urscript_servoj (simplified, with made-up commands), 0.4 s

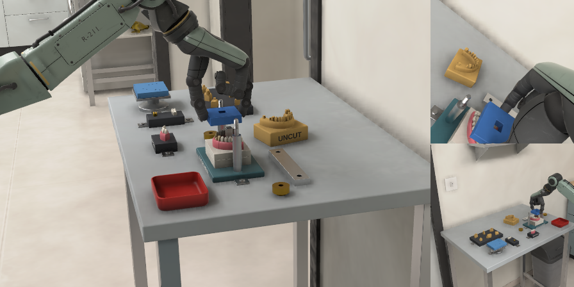R joints -3 27 93 -7 -84 10, 739 23 109, 0 0 -100, 99 -16 0, 32, tips 20 21 149, 20 92 150, 8 52 78, -13 50 70. Torso joints 677. Camera 297 -1141 495, 32 88 -34, 93 -36 -4
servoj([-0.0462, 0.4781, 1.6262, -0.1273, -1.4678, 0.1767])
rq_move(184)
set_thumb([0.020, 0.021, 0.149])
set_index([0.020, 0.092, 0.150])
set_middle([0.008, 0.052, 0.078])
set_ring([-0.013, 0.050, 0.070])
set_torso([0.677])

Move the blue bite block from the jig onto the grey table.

servoj([-0.0769, 0.3141, 1.8470, -0.1444, -1.5315, 0.1940])
rq_move(215)
set_thumb([0.021, 0.041, 0.145])
set_index([0.022, 0.071, 0.147])
set_middle([0.008, 0.053, 0.076])
set_ring([-0.014, 0.051, 0.067])
